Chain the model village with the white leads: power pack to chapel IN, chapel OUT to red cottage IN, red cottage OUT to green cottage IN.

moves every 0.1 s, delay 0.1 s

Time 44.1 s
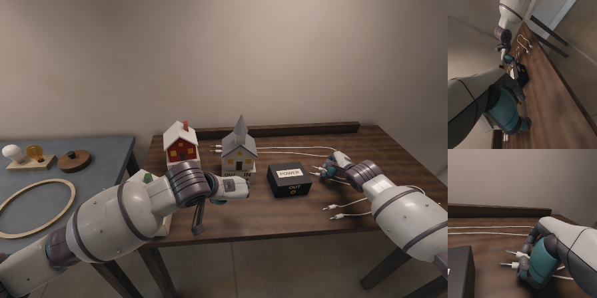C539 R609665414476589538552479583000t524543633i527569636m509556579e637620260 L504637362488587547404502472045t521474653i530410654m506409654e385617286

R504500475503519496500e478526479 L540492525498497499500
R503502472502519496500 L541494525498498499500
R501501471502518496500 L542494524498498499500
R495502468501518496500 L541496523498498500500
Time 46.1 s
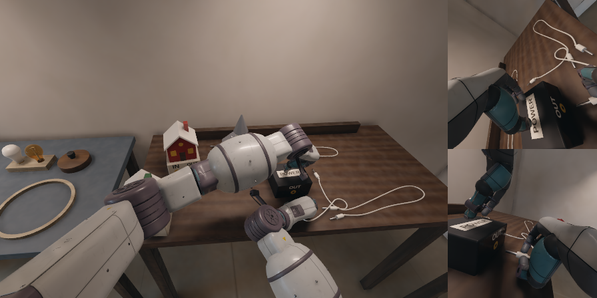C539 R571666365534583545590458510000t524543633i528569636m509556578e582656239 L568644402483591538408500460047t521475654i530408655m506408655e452600322

Rm500500501 L500501500
hold
hold
R500500501
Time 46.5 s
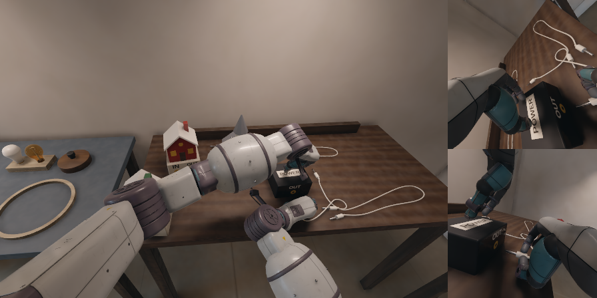C539 R571666365534583544590458510000t525542633i528569635m509556578e582656239 L568644402483591538408500460047t521475654i530408655m506408655e452600322

R501499503 L500500500
R502498505 L500501500500501499500
R503498505499500500500 L500501501
R503498505 L499501501
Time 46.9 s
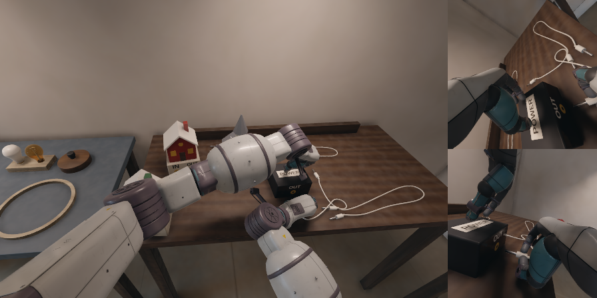C539 R571666367533583544590458511000t525542633i528569635m509556578e581656240 L568644402484591538408500461047t521475654i530408655m506408655e452600322

R501499505
R500500505 L500502500
R499500505 L500503500
R499499506 L499503501
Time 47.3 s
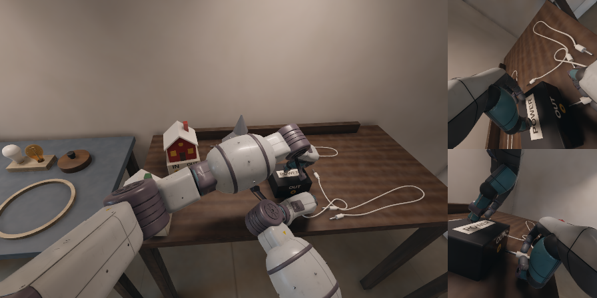C539 R572665368534584544590458511000t525542633i528569635m509556578e581656242 L568644402484591538408501461047t521475654i530408655m506408655e451600322

R499499506 L499502501
R499500506 L500503500
R499501506 L500503500
R500500506 L500503500
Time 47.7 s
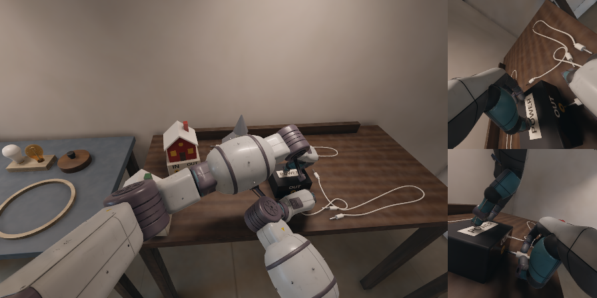C539 R571665371534584544590458511000t525542633i528569635m509556578e580656244 L568646403484591538408500461047t521475654i530408655m506408655e451601322

R500499506
R499500506
R498500506
R499500505 Li501500500
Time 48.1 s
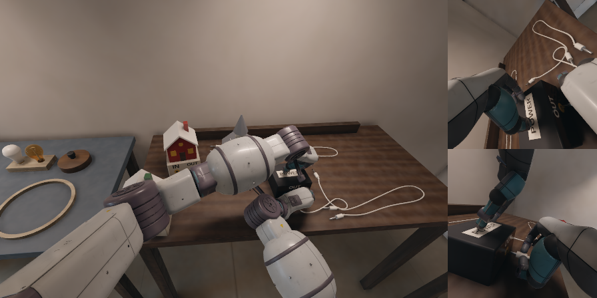C539 R571665374534583544590458511000t525542633i528569635m509556578e579656247 L568646403485591538408501461047t521475654i529408655m506408655e451601322

R500500503
hold
hold
R499500501 L500509500500500501500
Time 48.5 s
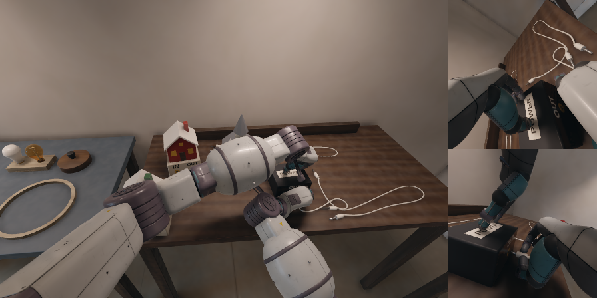C539 R571665375534583544590458511000t525542633i528569635m509556578e579656248 L568646403485591538408501461047t521476654i530408655m506408655e451601322

R499500503 L500517500
R499501504499501500500 L499523500
R500501506t503509496i501491494 L498527500
R499501514t503511495i501489493e499499513 L498528501498501503500i502495501
